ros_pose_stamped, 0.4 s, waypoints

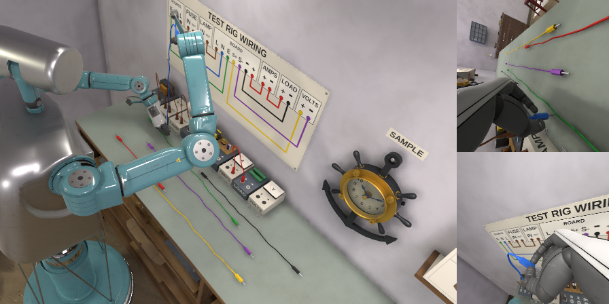R 547 46 513, -9 87 -49, 99 0 -16, 1, tips 17 34 106, 19 56 108, 6 44 64. L 553 114 44, 47 -12 -87, 33 94 4, 8, tips 15 -31 125, 15 -63 125, 7 -44 74. Base. Camera -82 -793 1136, 52 44 -73, 74 -65 13
right_pose: {position: {x: 0.5467, y: 0.0463, z: 0.5132}, orientation: {x: -0.638, y: -0.582, z: -0.301, w: 0.404}}
right_gripper: {position: 0.0008}
right_thumb: {thumb_x: 0.0174, thumb_y: 0.0344, thumb_z: 0.1059}
right_index: {index_x: 0.0185, index_y: 0.0561, index_z: 0.1081}
right_middle: {middle_x: 0.0064, middle_y: 0.0444, middle_z: 0.0641}
left_pose: {position: {x: 0.5531, y: 0.1142, z: 0.0436}, orientation: {x: 0.167, y: 0.954, z: -0.020, w: 0.250}}
left_gripper: {position: 0.0075}
left_thumb: {thumb_x: 0.0150, thumb_y: -0.0310, thumb_z: 0.1247}
left_index: {index_x: 0.0152, index_y: -0.0634, index_z: 0.1253}
left_middle: {middle_x: 0.0065, middle_y: -0.0437, middle_z: 0.0745}
base: {forward: 0.0000, left: 0.0000, turn_left: 0.000}

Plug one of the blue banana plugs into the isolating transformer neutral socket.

right_pose: {position: {x: 0.5467, y: 0.0462, z: 0.5133}, orientation: {x: -0.638, y: -0.582, z: -0.302, w: 0.404}}
right_gripper: {position: 0.0000}
right_thumb: {thumb_x: 0.0175, thumb_y: 0.0379, thumb_z: 0.1043}
right_index: {index_x: 0.0192, index_y: 0.0527, index_z: 0.1063}
left_pose: {position: {x: 0.5536, y: 0.1129, z: 0.0436}, orientation: {x: 0.168, y: 0.953, z: -0.016, w: 0.251}}
left_gripper: {position: 0.0000}
left_thumb: {thumb_x: 0.0150, thumb_y: -0.0388, thumb_z: 0.1247}
left_index: {index_x: 0.0164, index_y: -0.0562, index_z: 0.1254}
base: {forward: -0.0001, left: 0.0000, turn_left: 0.000}
